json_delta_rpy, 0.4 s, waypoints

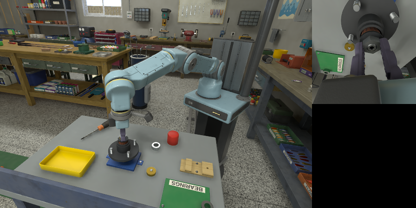R 772 60 124, 0 -1 -100, -49 -87 1, 24. Camera 1024 470 505, -63 -63 -46, -72 70 3

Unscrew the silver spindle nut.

{"arm": {"position": {"x": -9.8, "y": 0.8, "z": 0.1}, "rotation": {"roll": 0.0, "pitch": 0.0, "yaw": 47.4}, "grip": 0.00}}
